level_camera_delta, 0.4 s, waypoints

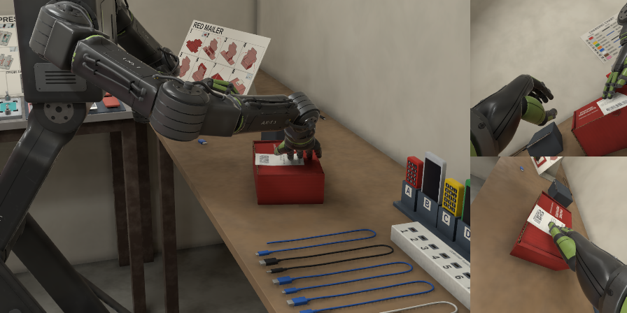R 126 610 1477, -1 100 1, 15 -1 99, 29, tips 55 104 74, 27 141 100, 5 155 100, -18 145 98, -40 123 85. L -10 506 1702, 88 47 2, -47 88 -2, 21, tips 15 -29 124, 21 -65 125, 4 -65 125, -13 -65 121, -28 -67 109. Base. Camera 1471, 0 35 94, 100 1 0

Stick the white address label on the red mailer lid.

R508501500499500500499t500500500i500503496m498497503r500500500l500500499 L500500500500500500501t500500500i500500500m500500500r500500500l500500500 B500500500
